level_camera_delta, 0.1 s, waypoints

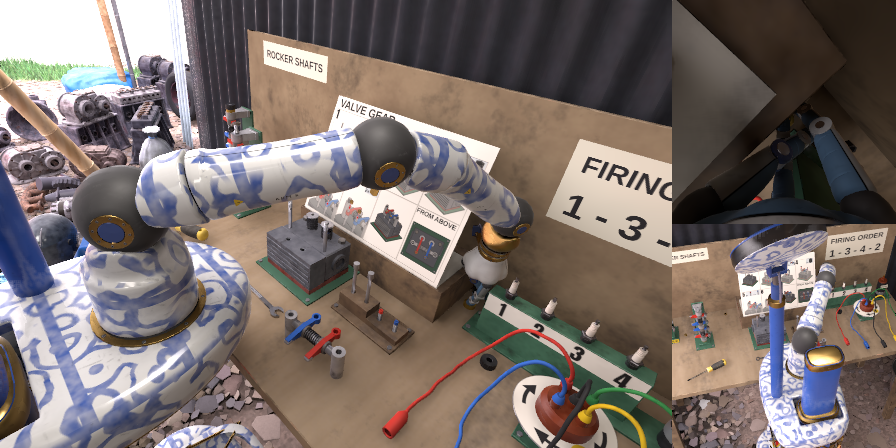R 354 577 637, 4 97 24, 86 9 -50, 30, tips 0 34 130, 13 13 155, -15 8 155. Base. Camera 609, 4 54 84, 100 -7 0

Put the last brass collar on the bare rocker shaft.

R491500485496528504499t500500501i500500500m500500500 B501499500
